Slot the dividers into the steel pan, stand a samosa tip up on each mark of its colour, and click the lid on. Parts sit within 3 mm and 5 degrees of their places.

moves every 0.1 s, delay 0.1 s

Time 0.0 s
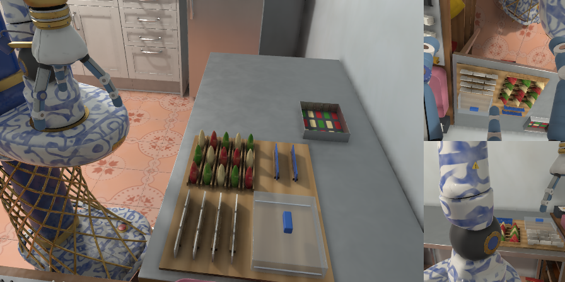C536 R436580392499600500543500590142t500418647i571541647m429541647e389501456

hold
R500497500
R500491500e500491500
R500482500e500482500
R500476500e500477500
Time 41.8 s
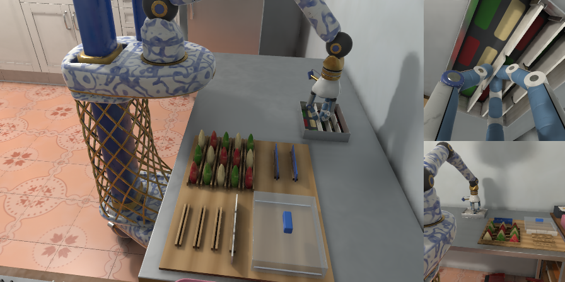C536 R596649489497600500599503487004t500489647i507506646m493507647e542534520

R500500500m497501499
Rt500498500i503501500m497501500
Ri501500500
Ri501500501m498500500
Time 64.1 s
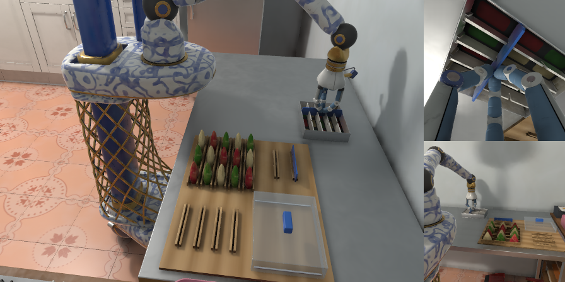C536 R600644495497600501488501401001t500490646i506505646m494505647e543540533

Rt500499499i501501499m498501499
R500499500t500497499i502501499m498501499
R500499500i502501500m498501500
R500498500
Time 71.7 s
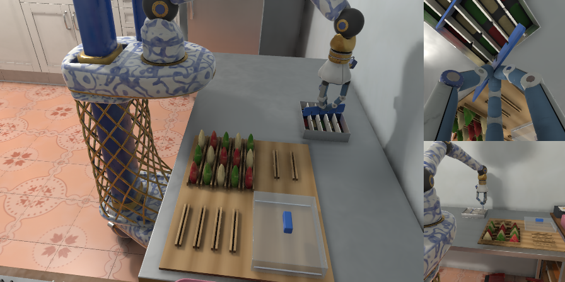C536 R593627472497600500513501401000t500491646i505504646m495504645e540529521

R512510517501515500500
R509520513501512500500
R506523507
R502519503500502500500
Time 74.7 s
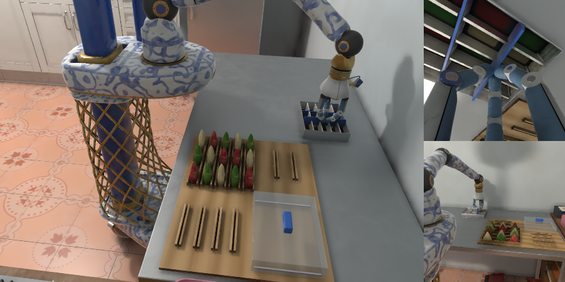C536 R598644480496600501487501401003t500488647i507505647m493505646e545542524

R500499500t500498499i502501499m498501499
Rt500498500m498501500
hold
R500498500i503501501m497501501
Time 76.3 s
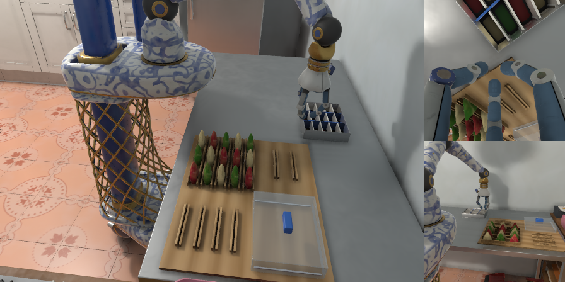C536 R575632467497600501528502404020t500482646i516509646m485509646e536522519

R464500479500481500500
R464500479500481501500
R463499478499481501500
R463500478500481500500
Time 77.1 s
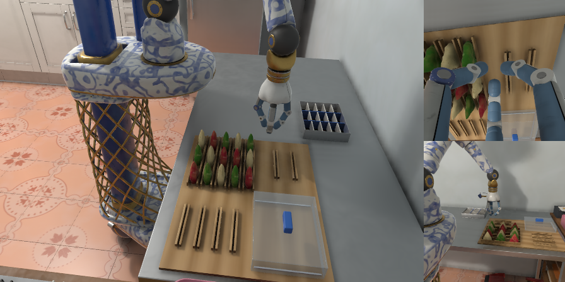C536 R544632449498600500575501434020t500482646i516509646m485509646e524510501

R463500478500481500500
R464500478500481500500
R464500479500481500500e483496480
R463500479500481500500e483496480
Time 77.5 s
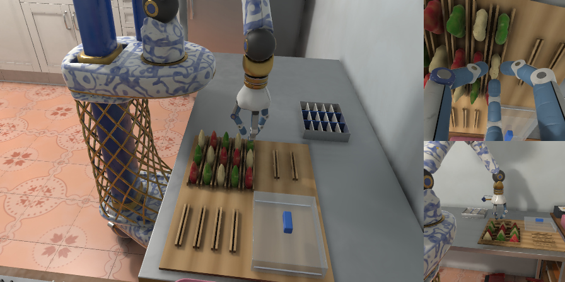C536 R529632440499600500590501457020t500482646i516509646m485509646e516506491

R463500479500482500500e481496479
R463500478500482500500e479497478
R464500478500481500500e478498479
R464499479500481500500e477498480
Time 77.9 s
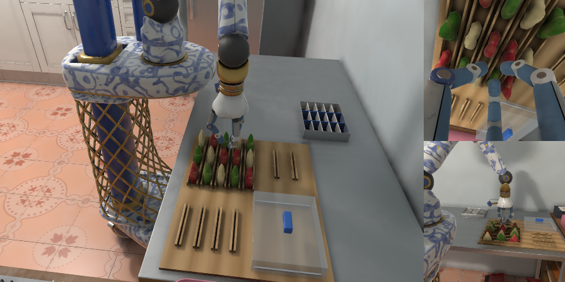C536 R513632431500600500599500483020t500482646i516509646m485509646e507505482

R464499479500481500500e477499480
R463500479499481500500e476500481
R465501480499482501500
R474506486500487501500
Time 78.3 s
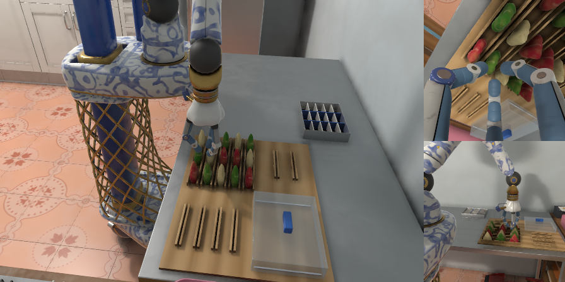C536 R498632422501600500599499511020t500482646i516509646m485509646e497504473

R485510492500492500500
R494508496
hold
hold
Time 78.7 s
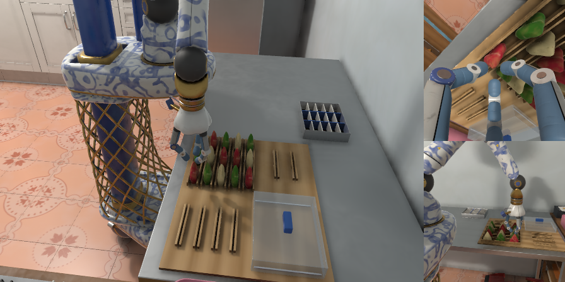C536 R492635419501600500598500521020t500482646i516509646m484509646e492506468

hold
R501504501
R502509502
R502512502
R501511501500500501500
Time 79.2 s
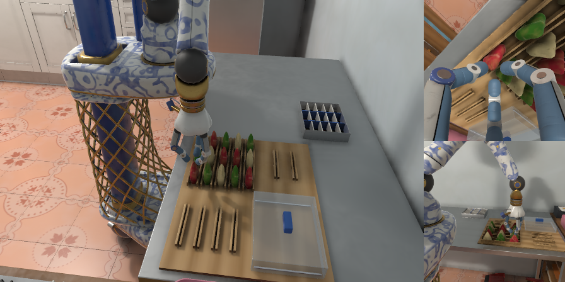C536 R492636420500600500598500521020t500482646i516509646m484509646e493507467

R500510500
R500508500t500501500i498499500m502499500
R500506500t500504500i496498500m504498500
R500505500
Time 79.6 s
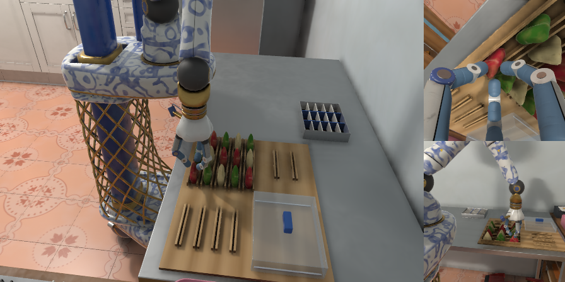C536 R493641420499600500598501521020t500482646i515509646m485509646e494510465

R500503500t500504501i496498500m504497500
Rt500504501i496498500m504497500
Rt500499500i499499500m501499500
Rt500503498i495497497m505497497
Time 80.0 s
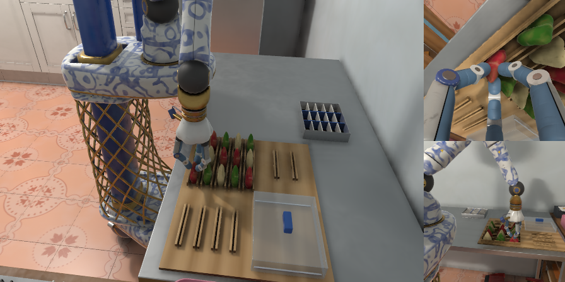C536 R493642420499600500598501521012t500486647i512507647m488507647e494511464

hold
Rt500506498i494497497m506497497
Ri496497498m505497498
Rm504497498
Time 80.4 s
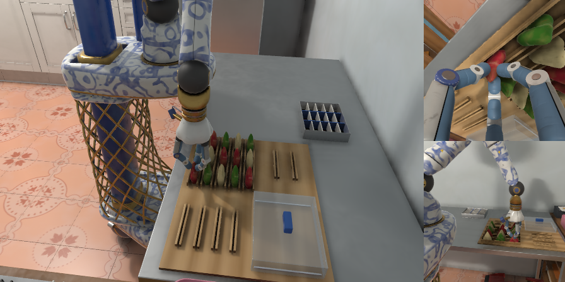C536 R493642420500600500598500521010t500486647i511506646m489506646e494511464

R500498500
R500491500
R500482500
R502468502
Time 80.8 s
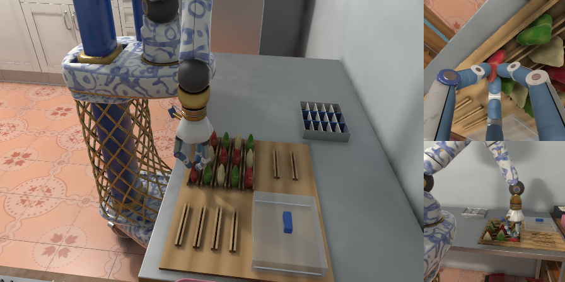C536 R493641420500600500598500521009t500486647i511506646m490506646e494510465

R507458505
R523466513
R539481522501500499500
R549493527
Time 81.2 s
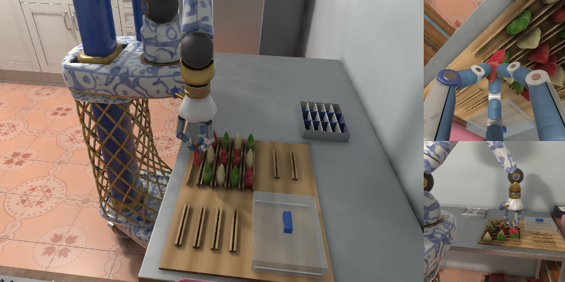C536 R497627422500600499598500521009t500487647i511506646m490506646e494501475

R550498529
R551499529501500499500
R551500529
R551500529e522503520
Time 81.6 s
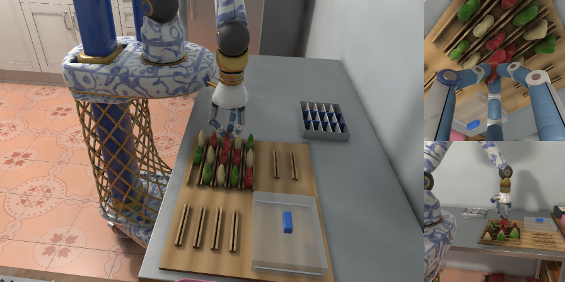C536 R518625434500600500598500521009t500487647i511506646m490506646e501500484

R551500529e522505521
R551500529501500499500e521505519
R550500528e519506518
R550499529e519507518
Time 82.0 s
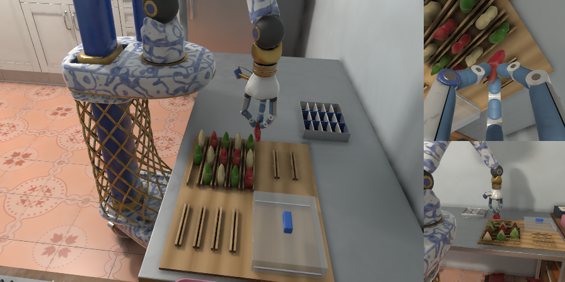C536 R539625446501600501598499521009t500487647i511506646m490506646e511502492

R550500529501500499500e519509518
R551499529501500498500
R550500529
R551499529
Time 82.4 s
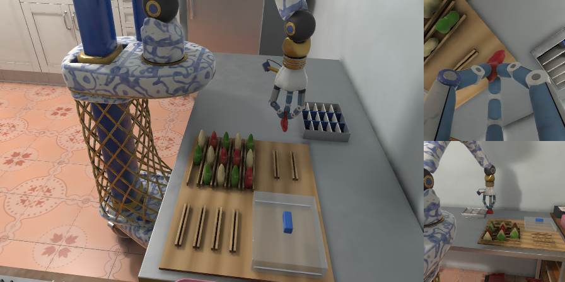C536 R560625458502600502598498520009t500487647i511506646m490506646e519506500

R551500529t500505497i497497499m503496498
R550500529501500498500
R550500529
R550499529
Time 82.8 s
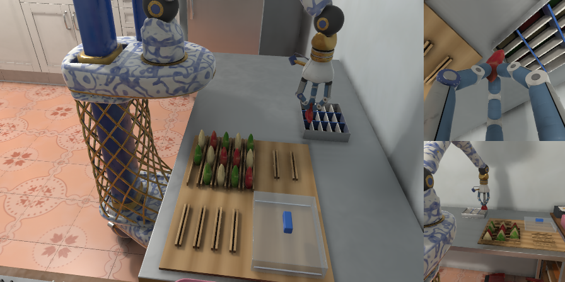C536 R582625470502600502598497520009t500487646i511506647m490506646e528512506

R550500529
R549500528
R546500526501501498500
R533505519
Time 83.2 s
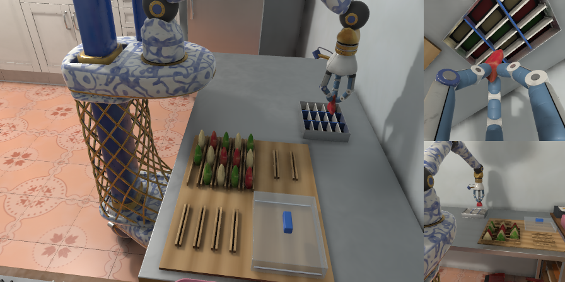C536 R603625482503600502598497520009t500487646i510506647m489506646e536524511

R518509511
R507507504
hold
hold
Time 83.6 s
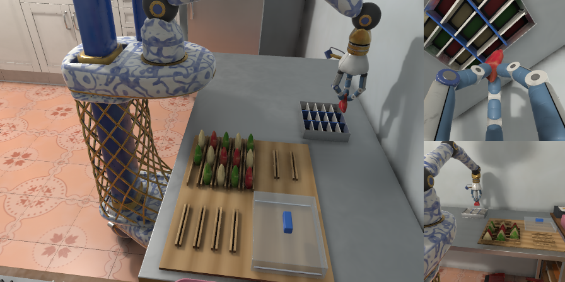C536 R613627487504600503598496519009t500487646i510506647m489506646e541532512

hold
hold
hold
R500499499
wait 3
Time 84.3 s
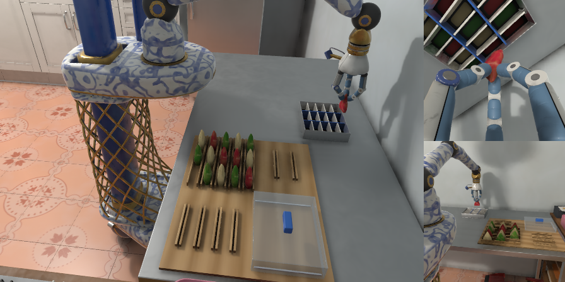C536 R613627487505600503598495519009t500487646i510506647m489506646e541531512

R499507500501499498500
R499516499501499496500
R500526499501500497500
R500530500501500498500e506514499
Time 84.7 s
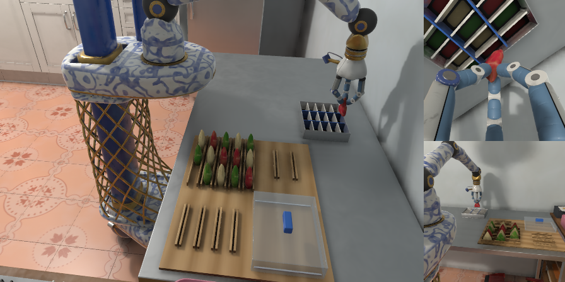C536 R613632487508600504598491520009t500487646i510506647m489506646e541531511

R500528500
R500520500i497496498
R500512500
R500507500t500503499i498497499m502497499
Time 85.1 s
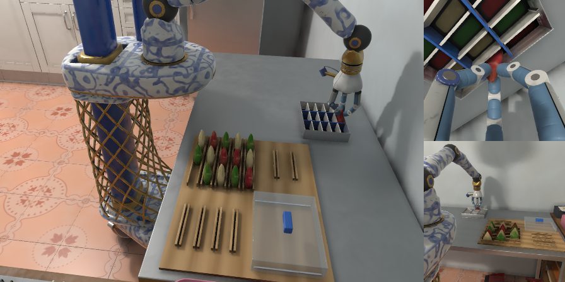C536 R613642487509599505598490520009t500487646i511506647m489506646e543537511

Rt500501500i499499500m501499500
Rt500499500i500501500m499500500
Ri501501500m499501500
Rt500498500i502501500m498501500
Ri502501500
Rt500498500
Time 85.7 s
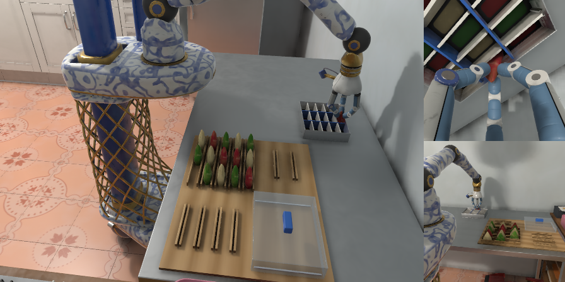C536 R613643487509599505598490520013t500485646i512507647m488507647e543538510

Ri502501500m498501500
Rt500500499
Rt500501500
Rt500500501
Rt500500501
hold
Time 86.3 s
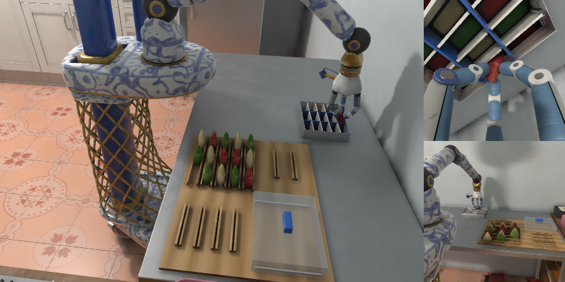C536 R613643487509599505598490520017t500483647i514508647m486508647e543538510

R500498500
R499491500
R498482500
R489473497
R477469494t500498500i502501500m498501500
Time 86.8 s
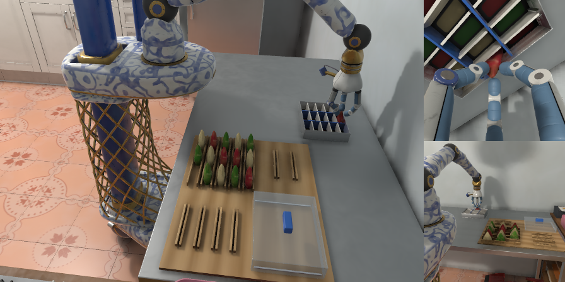C536 R613640487509599505597490520017t500484647i514508647m486508647e542536511

R461479490500500501500
R450492486499500502500
R444499484
R443500484500500502500
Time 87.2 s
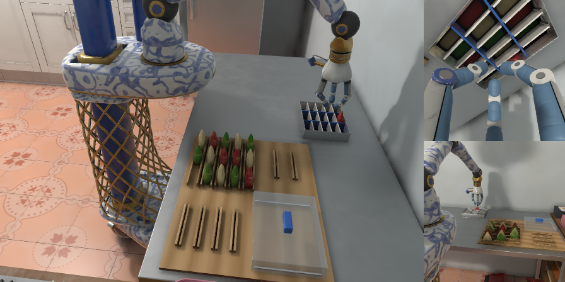C536 R598631483509600504597491520020t500482647i516509647m484509647e534520510

R442500485500500503500e479475494
R443501484499500503500
R443501484
R442500484499500502500
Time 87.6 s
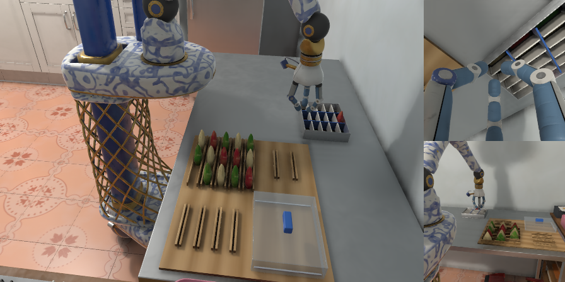C536 R574631477507600504598493520021t500482647i516509647m484509647e525509507

R442500484499500503500
R443500484
R443501484499500502500
R443500484499500502500
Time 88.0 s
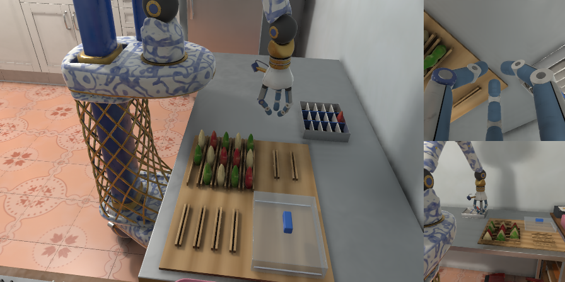C536 R550631471505600503598495521021t500482647i516509647m484509647e514501501

R443500485499500503500
R443500485
R443501484499500502500
R443500484499500502500e479494488
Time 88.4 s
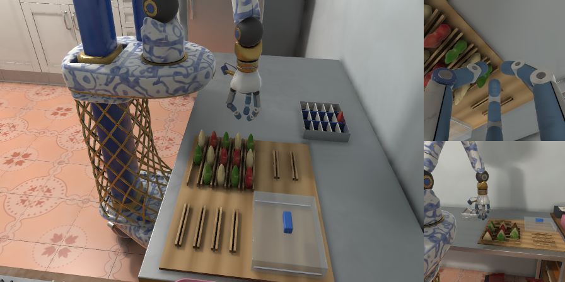C536 R526631465503600501598497521021t500482647i516509647m484509647e504496495

R444500485499500502500e479495489
R448501486499501502500e479497486
R463506490499501502500e486501485
R479510494
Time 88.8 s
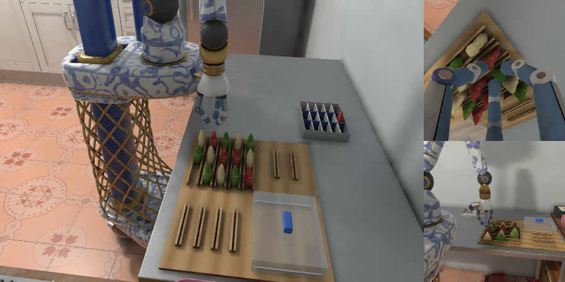C536 R503631458501600500598499521021t500482647i516509647m484509647e493494489

R492508498
R498502499500500501500
hold
hold
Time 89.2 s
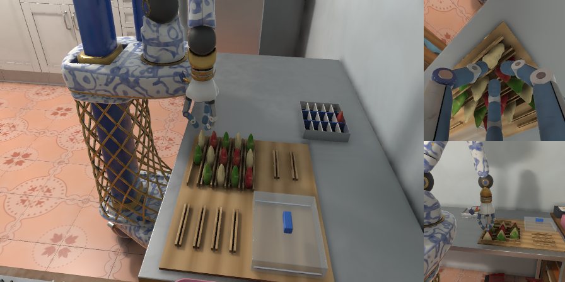C536 R497634457500600500598500520021t500482647i516509647m484509647e491495485

hold
hold
R500505500
R499510499
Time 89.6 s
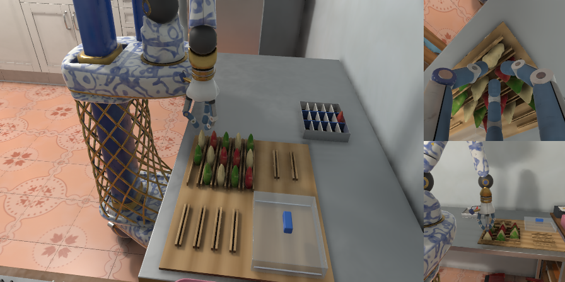C536 R497634457500600500598500520021t500482647i516509647m484509647e492495485

R499513499
R500513499
R500511500500501499500
R500509500t500504500i497498500m503498500
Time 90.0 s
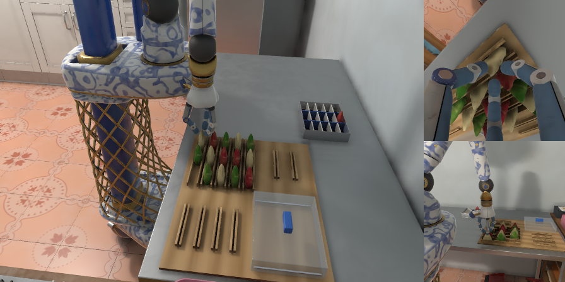C536 R497640457500600500598500520021t500482647i516509647m484509647e493498480

R500506500499500500500t500506500i495497500m505497500
R500505500
R500503500500500500500t500506499i494497499m505497499
Rt500502499i498499499m502499499
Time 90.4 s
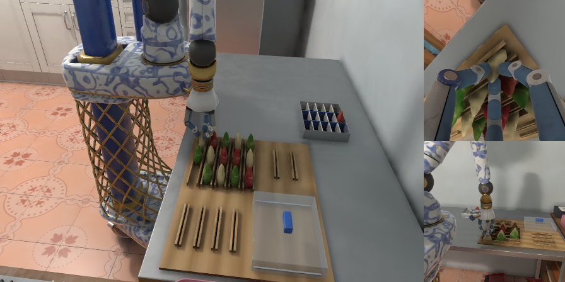C536 R497642457500600499598500520012t500486647i512507647m488507647e493500476

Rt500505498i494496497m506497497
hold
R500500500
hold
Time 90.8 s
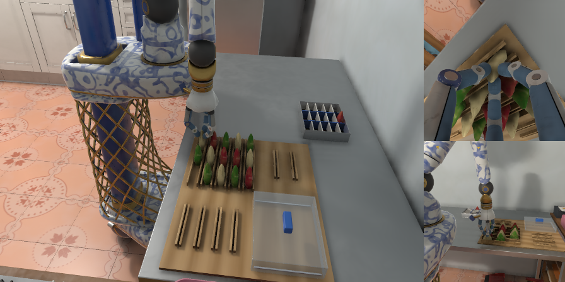C536 R497642457500600500598500520011t500487647i512507647m489507647e492500476

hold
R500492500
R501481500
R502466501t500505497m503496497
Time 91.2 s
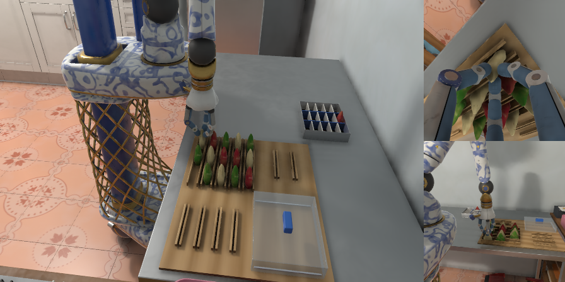C536 R497640457500600500598500520010t500487647i511507647m489507647e492499477

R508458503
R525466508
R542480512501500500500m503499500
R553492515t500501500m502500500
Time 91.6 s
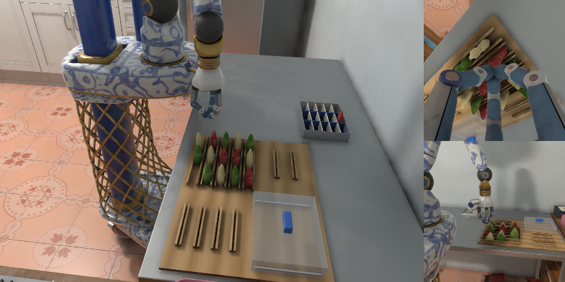C536 R504626459500600499598500520002t500491645i507504645m492504644e491491493

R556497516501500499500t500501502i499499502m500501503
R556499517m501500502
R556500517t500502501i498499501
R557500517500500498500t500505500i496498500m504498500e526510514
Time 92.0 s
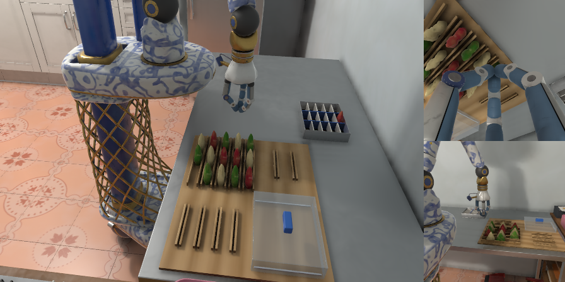C536 R527624465500600500598500519001t500491647i507504647m492504647e500493500

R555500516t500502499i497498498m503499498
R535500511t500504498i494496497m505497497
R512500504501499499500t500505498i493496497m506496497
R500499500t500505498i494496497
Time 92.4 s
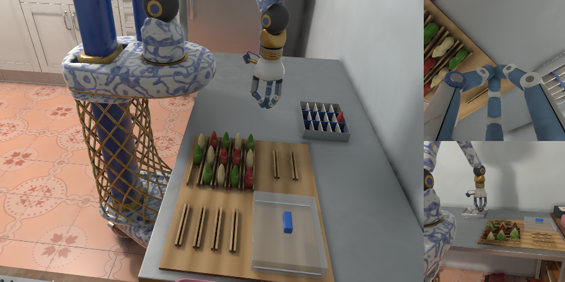C536 R545625471501600500598499520000t500492647i506504647m493504647e510497505

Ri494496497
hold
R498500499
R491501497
